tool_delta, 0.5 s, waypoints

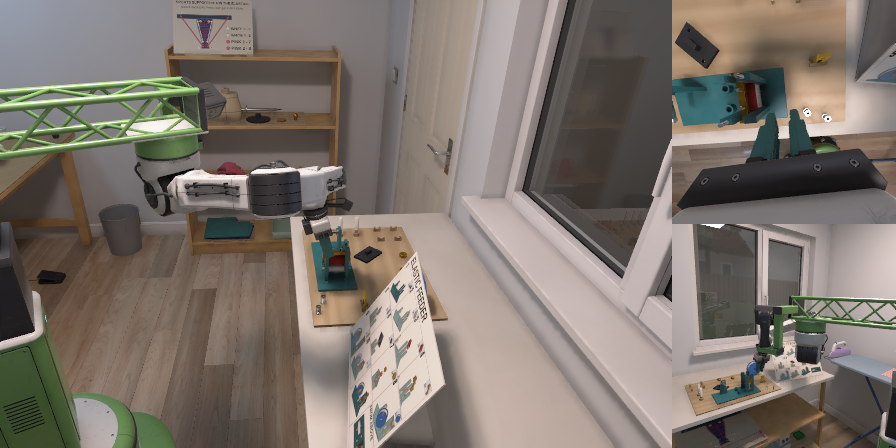R 0 703 1148, 26 96 6, 20 0 -98, 19. Base. Camera 1659, 2 47 88, 100 -3 0

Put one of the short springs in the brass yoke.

R433591550503513490509 B500500500
